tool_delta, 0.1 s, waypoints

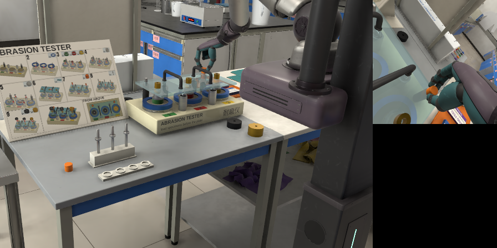R 96 430 1615, -5 100 6, -88 -7 47, 13, tips 16 32 124, 23 58 126, 5 60 125, -11 42 56, -22 41 51. Base. Camera 584, 2 39 92, 100 -6 0

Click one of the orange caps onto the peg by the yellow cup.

R500500500500500500502t500498500i500502500m500502500r501499500l501499500 B500500500
